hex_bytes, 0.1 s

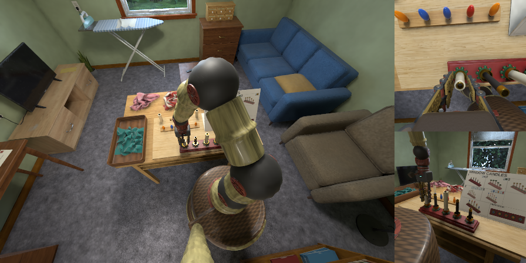R -87 825 414, -1 100 -1, 99 1 12, 36. Camera 925, 0 85 52, 100 0 0

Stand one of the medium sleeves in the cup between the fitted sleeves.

8037FA742800800800BA1
